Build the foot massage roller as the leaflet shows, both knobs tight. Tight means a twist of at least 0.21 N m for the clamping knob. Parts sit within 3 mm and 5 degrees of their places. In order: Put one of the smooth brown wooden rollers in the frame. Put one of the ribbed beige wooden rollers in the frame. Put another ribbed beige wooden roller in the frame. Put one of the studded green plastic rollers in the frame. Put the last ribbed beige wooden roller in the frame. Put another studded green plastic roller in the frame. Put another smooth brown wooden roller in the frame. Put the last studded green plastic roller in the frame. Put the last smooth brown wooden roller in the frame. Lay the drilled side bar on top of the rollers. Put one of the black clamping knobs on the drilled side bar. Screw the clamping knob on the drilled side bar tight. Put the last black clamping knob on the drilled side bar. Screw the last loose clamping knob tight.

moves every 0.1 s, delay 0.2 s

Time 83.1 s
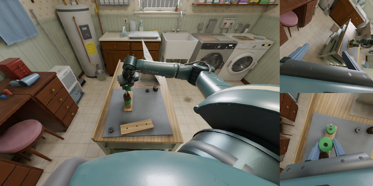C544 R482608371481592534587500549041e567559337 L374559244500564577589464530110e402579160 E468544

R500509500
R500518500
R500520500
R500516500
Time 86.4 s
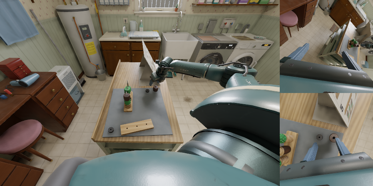C544 R531621397481592534587500549059e594555326 L374559244500564577589464530110e402579160 E468544

R506509504
R502504502
R501501501
hold
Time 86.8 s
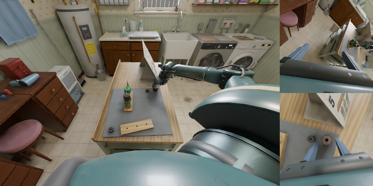C544 R536628400481592534587500549059e594557326 L374559244500564577589464530110e403579160 E468544

hold
R499507501
R498516503
R498521504
R498520505500500499495
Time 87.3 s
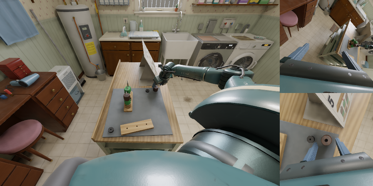C544 R536630401481592534587500549059e592559327 L374559244500564577589464530110e403579160 E468544

R498517504
R498513503
R500507502e496500502
hold
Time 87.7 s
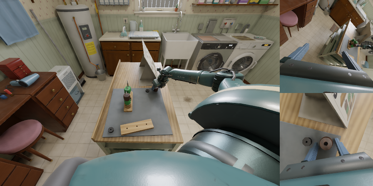C544 R535637402481592534587500549054e589562328 L374559244500564577589464530110e403579160 E468544

hold
R500500500500500500481
hold
hold
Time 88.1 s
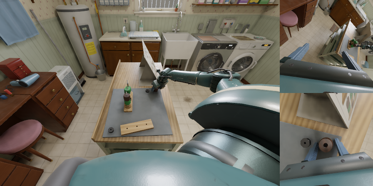C544 R535640403481592534587499549054e588562328 L374559244500564577589464530110e403579160 E468544

hold
hold
hold
R500490499
R498478497
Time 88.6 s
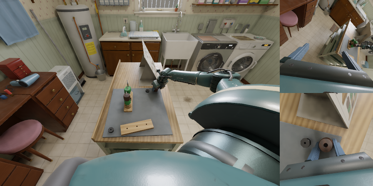C544 R535640403481592534587500549042e588562328 L374559244500564577589464530110e403579160 E468544

R490468492
R481464488
R472466485
R466471483
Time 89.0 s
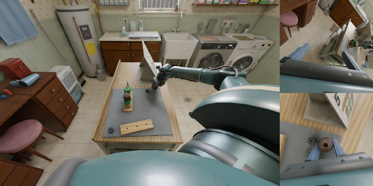C544 R531628400481592534587499549042e591558328 L374559244500564577589464530110e403579160 E468544

R462475482
R461476482500500501500
R461477482
R461476482
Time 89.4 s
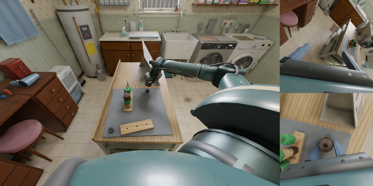C544 R518617393482592534587499549042e589556329 L374559244500564577589464530110e403579160 E468544

R461476482
R462477482e476496512
R462477482
R464478483
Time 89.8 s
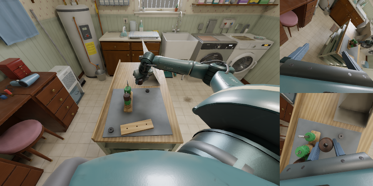C544 R499605384481592535587500549042e578556335 L374559244500564577589464530110e403579160 E468544

R473483487499500500500
R482489492
R491495496
R496498498
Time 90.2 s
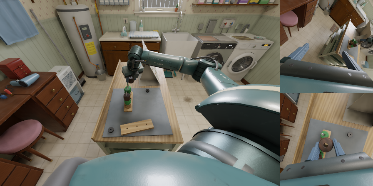C544 R488598379481592534587500549042e571554338 L374559244500564577589464530110e403579160 E468544

hold
hold
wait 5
R496501509
R491502517
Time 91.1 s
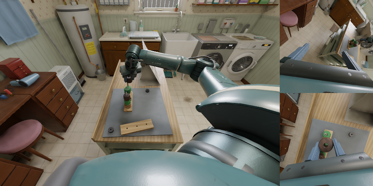C544 R486597378481592534587500549042e568554338 L374559244500564577589464530110e402579160 E468544

R489505519
R491508515
R495512509
R498515503
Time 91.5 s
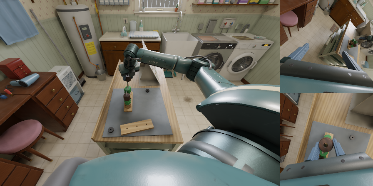C544 R483599384481592534587500549042e563555339 L374559244500564577589464530110e403579160 E468544

R500515500
R500513500
R500511500
R500509500
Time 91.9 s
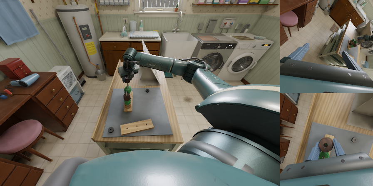C544 R482604385481592534587500549042e562557339 L374559244500564577589464530110e402579160 E468544

R500505500
hold
hold
R500509500
